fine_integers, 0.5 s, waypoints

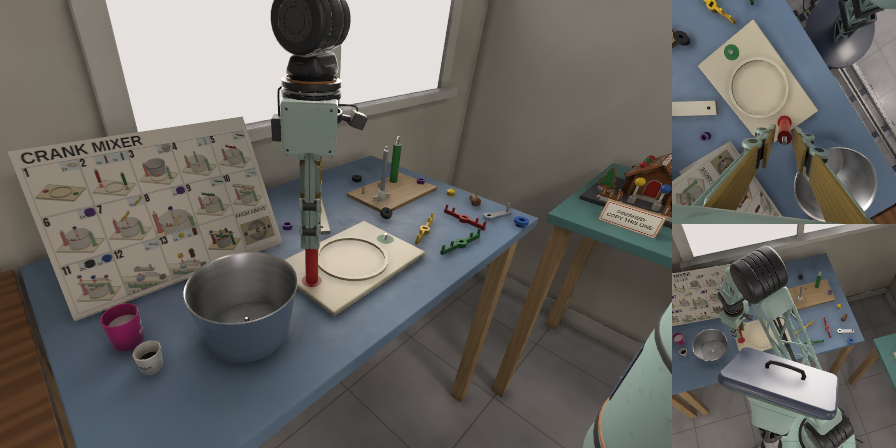R 533 399 132, 1 1 -100, -91 42 0, 35. Base. Camera -10 607 488, 78 -37 -51, -41 -91 3
53312,39928,13205,-16874,26397,9,3479,0,0,0

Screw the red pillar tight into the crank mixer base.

53334,39899,13211,-26118,17317,58,3479,1,5,0
